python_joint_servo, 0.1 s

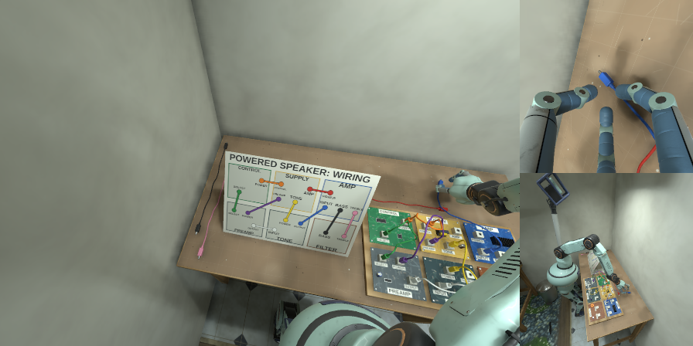R joints 39 53 96 118 20 42, 553 -373 57, 62 -15 -77, -75 18 -64, 26, tips 0 -21 146, 19 11 147, -18 11 146. Torso joints 316. Base. Camera 37 224 754, 53 11 -84, 20 -98 0
arm.servo_j([0.678, 0.923, 1.676, 2.061, 0.353, 0.739])
arm.gripper.move(0.026)
arm.move_thumb(0.000, -0.021, 0.146)
arm.move_index(0.019, 0.011, 0.147)
arm.move_middle(-0.018, 0.011, 0.146)
torso.move(0.316)
base.move(0.000, 0.000, 0.000)

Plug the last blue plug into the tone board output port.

arm.servo_j([0.673, 0.953, 1.652, 2.098, 0.354, 0.704])
arm.move_middle(-0.018, 0.010, 0.146)
